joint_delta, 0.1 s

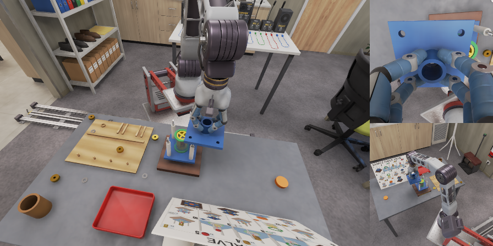R joints 20 12 98 0 70 107, 778 -170 1038, 0 0 -100, -60 -80 0, 13, tips 19 -13 145, 18 16 146, -18 14 145, -18 -13 146. Torso joints 291. Base. Camera 1062 -397 1422, -60 31 -73, 43 90 4

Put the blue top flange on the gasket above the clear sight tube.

R550454549498500443487t499521488i500466481m500469483r500533481 B500500500
